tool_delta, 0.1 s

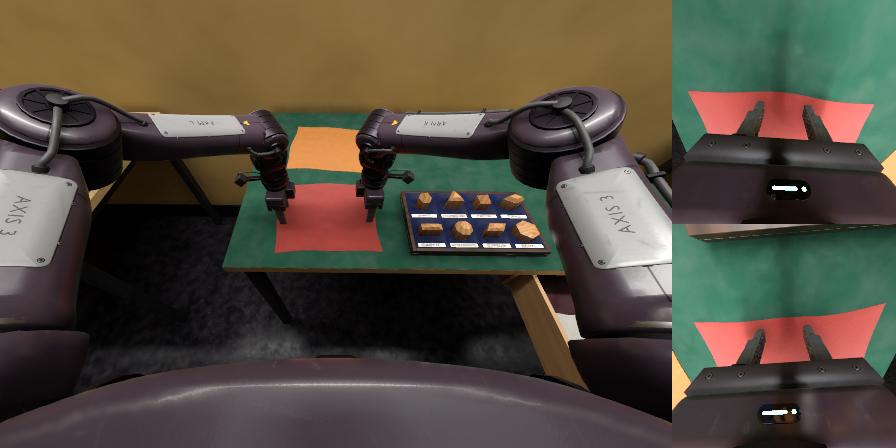R 101 571 455, 0 100 0, 1 0 -100, 55. L -158 572 448, 0 100 -1, -2 1 100, 55. Base. Head 0 54. Camera 1389, 0 82 58, 100 0 0

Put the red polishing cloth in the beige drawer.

R501500501 L500500502 B500500500 E499500
